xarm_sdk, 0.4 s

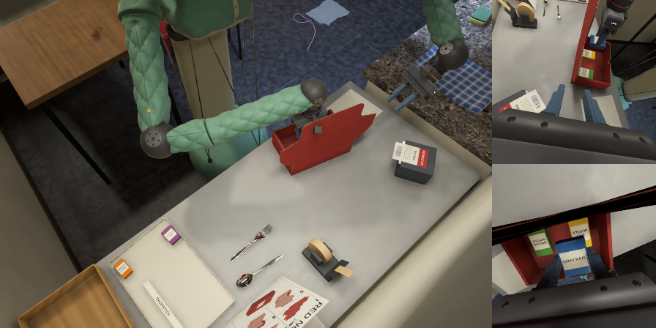R 685 18 135, -1 0 -100, -16 -99 0, 49. L 805 280 236, -13 -70 -71, -99 16 2, 35. Base. Camera 1206 -504 1151, -45 23 -86, 54 84 -5
right.set_servo_cartesian([684.7, 18.1, 135.1, 180.0, 0.3, -9.2])
right.set_gripper_position(377)
left.set_servo_cartesian([805.4, 280.4, 235.7, 178.3, -45.0, -98.0])
left.set_gripper_position(267)
base.move(0.0, 0.0, 0.0)

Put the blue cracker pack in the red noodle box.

right.set_servo_cartesian([711.6, 113.7, 114.3, 180.2, 0.1, -9.2])
right.set_gripper_position(352)
left.set_servo_cartesian([805.6, 280.9, 235.5, 178.4, -45.0, -98.0])
